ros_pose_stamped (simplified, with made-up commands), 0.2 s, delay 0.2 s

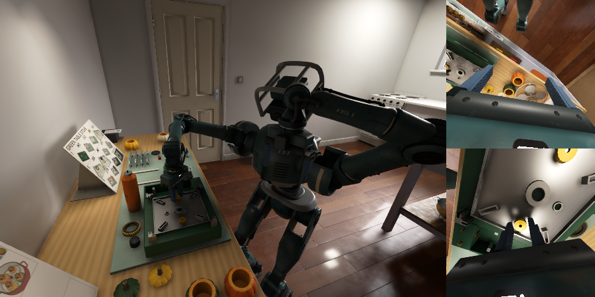R 467 -185 100, 0 0 -100, 94 33 0, 31. L 309 171 327, 0 0 -100, 0 100 0, 110. Base. Camera 777 419 618, -62 -67 -42, -74 67 2
right_pose: {position: {x: 0.4671, y: -0.1850, z: 0.1004}, orientation: {x: -0.579, y: -0.815, z: 0.000, w: 0.001}}
right_gripper: {position: 0.0306}
left_pose: {position: {x: 0.3085, y: 0.1709, z: 0.3267}, orientation: {x: 0.001, y: -1.000, z: 0.001, w: 0.000}}
left_gripper: {position: 0.1100}
base: {forward: 0.0000, left: 0.0000, turn_left: 0.000}

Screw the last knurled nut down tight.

right_pose: {position: {x: 0.4672, y: -0.1853, z: 0.1001}, orientation: {x: -0.174, y: -0.985, z: 0.000, w: 0.000}}
left_pose: {position: {x: 0.3086, y: 0.1708, z: 0.3268}, orientation: {x: 0.001, y: -1.000, z: 0.001, w: 0.000}}
